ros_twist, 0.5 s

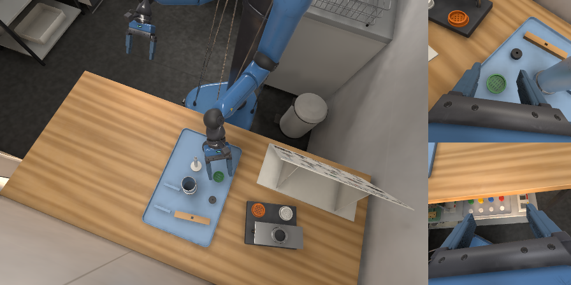R 403 -199 963, 58 40 -71, 56 -83 -1, 94. L 472 422 918, 38 67 -64, 87 -49 0, 68. Base. Camera 629 494 1761, -25 -21 -95, -76 65 6

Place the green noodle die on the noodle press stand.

right_twist: {linear: {x: 0.000, y: 0.000, z: 0.000}, angular: {x: 0.00, y: 0.00, z: 0.00}}
right_gripper: {position: 0.094}
left_twist: {linear: {x: 0.000, y: 0.000, z: -0.030}, angular: {x: 0.00, y: 0.00, z: -0.02}}
left_gripper: {position: 0.068}
cmd_vel: {linear: {x: 0.000, y: 0.000}, angular: {z: 0.000}}
